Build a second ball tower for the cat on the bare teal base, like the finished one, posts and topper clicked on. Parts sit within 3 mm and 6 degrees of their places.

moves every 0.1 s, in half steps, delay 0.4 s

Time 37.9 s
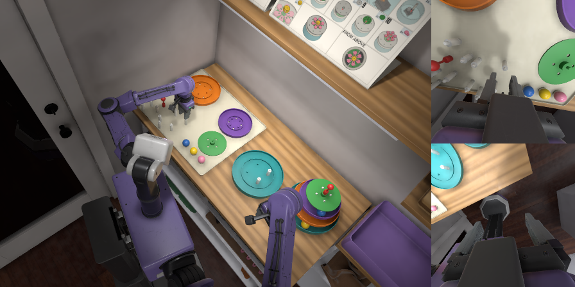C558 R560756332500600500543500410094e543727254 L483824494499600500567500426031e406781463

hold
L500516500
L502534500
L502552500
L500554500
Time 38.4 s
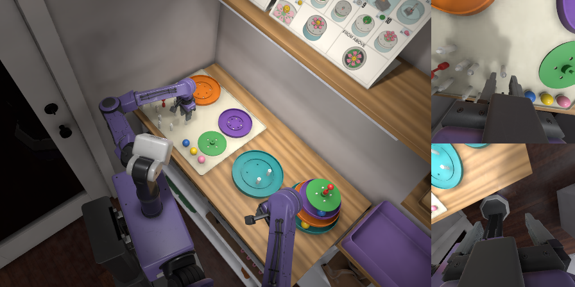C558 R560756332500600500543500410094e543727254 L484828494500600500565500424031e406780463

L500548502
L500534500
L500520500
hold
hold
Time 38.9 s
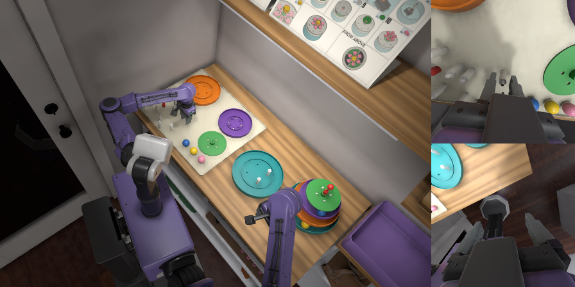C558 R560756332500600500543500410094e543727254 L484837495500600500565500424031e406781463

L500500500500500500469
hold
hold
hold
hold
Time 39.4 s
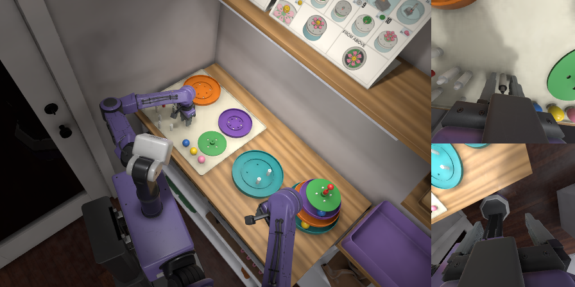C558 R560756332500600500543500410094e543727254 L484840495500600500565500424028e406781463

hold
L500490500
L500478500
L505464495
L515454486
L537450466
L563450447
L585456427
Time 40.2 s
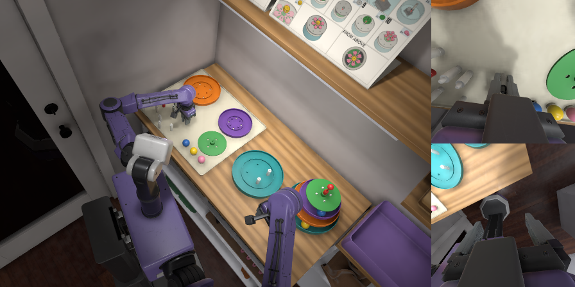C558 R560756332500600500543500410094e543727254 L484838495500600500565500424015e406781463

L596462416
L599470411
L601476410
L603482410
L602484408
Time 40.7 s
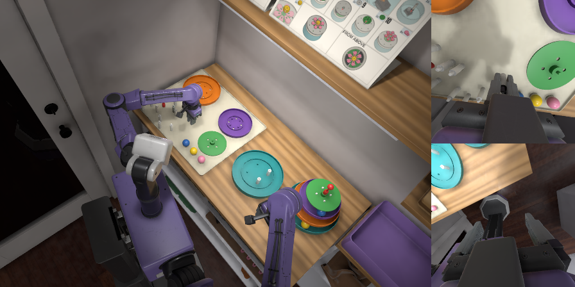C558 R560756332500600500543500410094e542727254 L493828487500600500565501424015e412775467

L604488407
L604490407
L605494409
L604496407
L605500409e621466465
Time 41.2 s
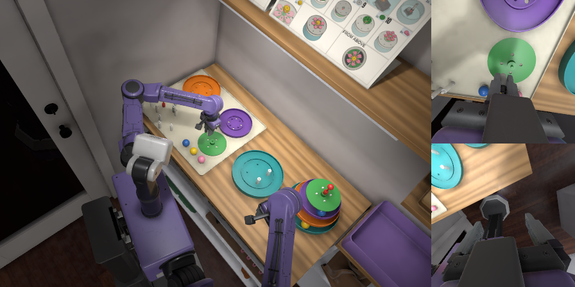C558 R560756332500600500543500410094e542727254 L515823467499600501565501424015e433760473

L605502409e618480460
L599508413e612492455
L595514418e603498451
L581520430e588508455
L568522441
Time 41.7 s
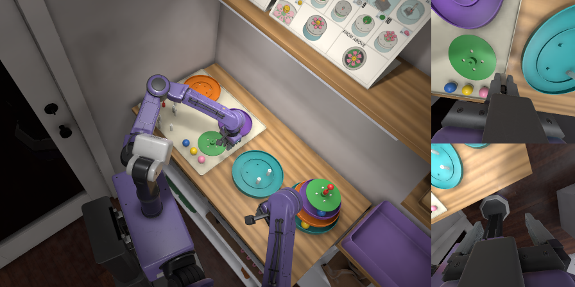C558 R560756332500600500543500410094e542727254 L538822447499600500565501424015e460748468

L547526459
L533530475
L517534487
L507530496
L502522500
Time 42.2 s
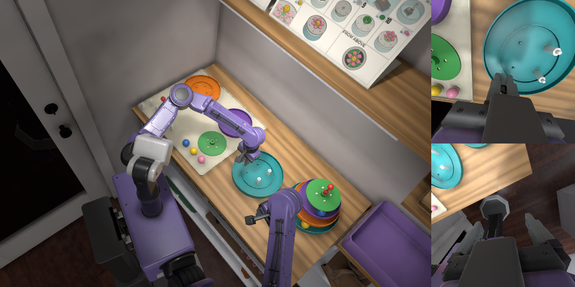C558 R560756332500600500543500410094e542727254 L557825430499600500565501424015e482747458

L500512502
L500506500
hold
hold
hold
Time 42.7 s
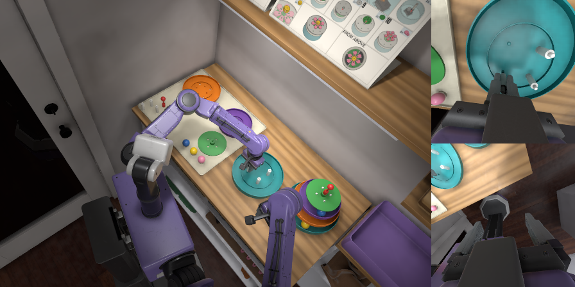C558 R560756332500600500543500410094e542727254 L562831426500600500565500424015e488750455

L500508500
L498514500
L498520500
L498518500
L500518500
L500518500
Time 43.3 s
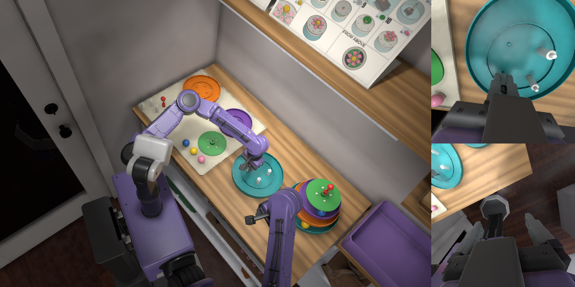C558 R560756332500600500543500410094e542727254 L562832426500600500565500424015e488750455

L500520500
L500520500e501516504
L500526500
L500530500
L500530500
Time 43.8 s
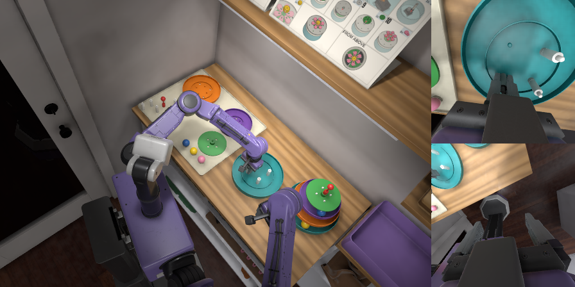C558 R560756332500600500543500410094e542727254 L562837426500600500566500424015e489752455

hold
hold
L500516500
L500502500500500500513
L500500500
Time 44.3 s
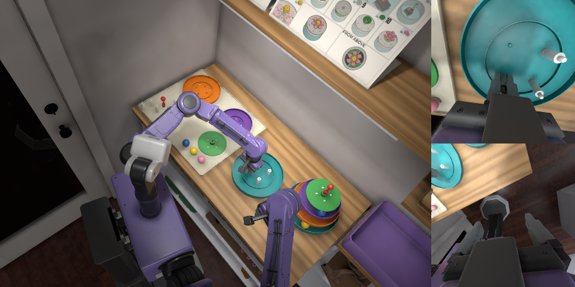C558 R559756331500600500544500410094e543727254 L562837426500600500566500424015e489753455

hold
L498494500
L498492500
L498478500
L500460502
L499442502e486478503
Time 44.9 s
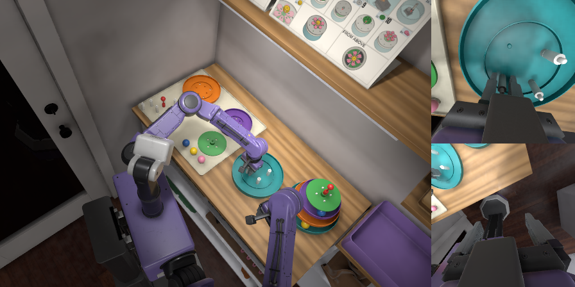C558 R560756332500600500543500410094e542727254 L562837426500600500566500424028e489753455

L493434504
L471434516
L448440530500500500503
L420450549
L402462560e394488552
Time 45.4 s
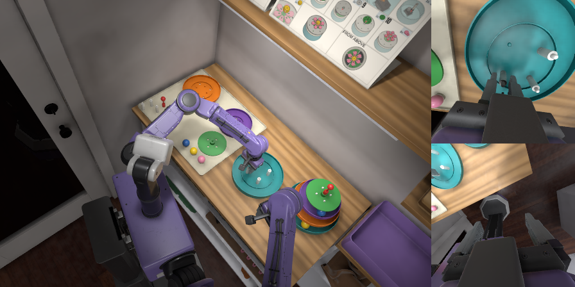C558 R560756332500600500543500410094e542727254 L562831426500600500566500424028e487750455

L389474568e381502553
L383482569e376516548
L383488569e372526541
L383494569e370540533
L384498571e368550523
